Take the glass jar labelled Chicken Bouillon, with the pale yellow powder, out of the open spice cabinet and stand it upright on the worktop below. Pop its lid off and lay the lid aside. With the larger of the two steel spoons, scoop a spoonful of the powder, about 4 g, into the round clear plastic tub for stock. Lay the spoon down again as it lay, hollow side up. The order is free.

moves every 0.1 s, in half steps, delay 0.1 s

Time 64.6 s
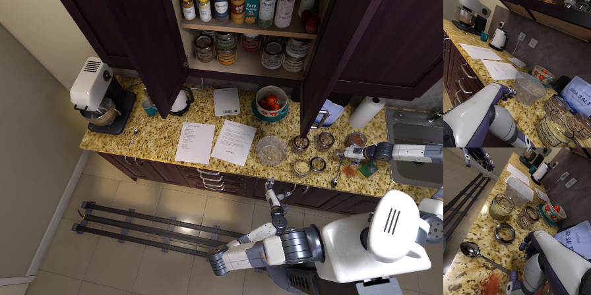C565 R650817371506600497413507550028t516517607i516576607m507544574r490540566l479539559e723716330 L558820338560542568575500434096t515513623i521395624m504394625r487393622l472396602e481781250

L497500490
hold
hold
hold
hold
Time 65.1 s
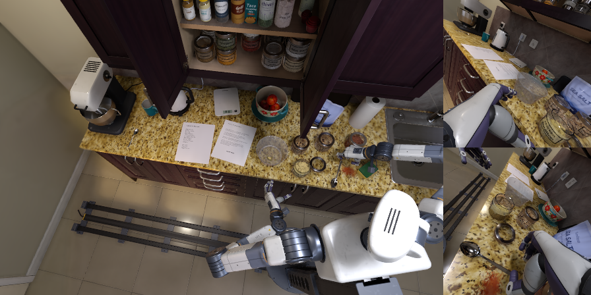C565 R650817371507600497414507550028t516517607i516576607m507544574r490540566l479539559e724716330 L557820336560542568575500434096t515513623i521395624m504394625r487393622l472396602e479778248

hold
hold
hold
hold
hold
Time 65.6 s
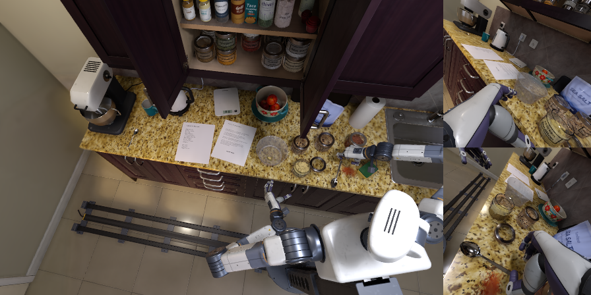C565 R650817371507600497414507550028t516517607i516576607m507544574r490540566l479539559e723716330 L557820336560542568575500434096t515513623i521395624m504394625r487393622l472396602e479778248

done
